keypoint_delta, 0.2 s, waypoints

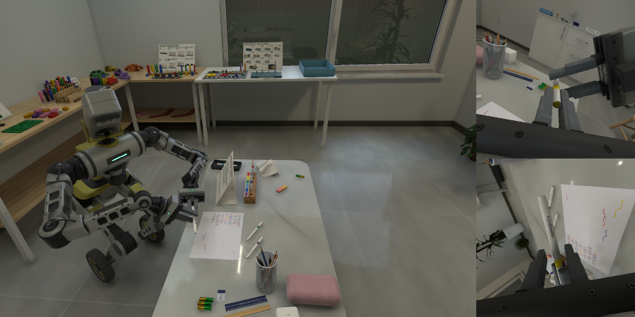R -209 728 842, 76 60 23, -61 79 -3, 29. L -211 731 877, 20 13 -97, -97 -12 -22, 10. Base. Camera 919, -2 49 87, 100 4 0

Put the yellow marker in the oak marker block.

R494495496499500503499500504 L499500500513501502493499498 B500500500
